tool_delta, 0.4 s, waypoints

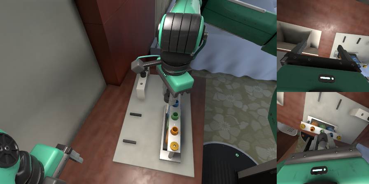R 71 353 260, 0 100 0, -32 0 95, 31. L -190 352 25, 0 100 0, 26 0 97, 110. Camera 1414, -6 78 63, 100 7 0

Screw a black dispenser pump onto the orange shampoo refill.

R496437498501500478469
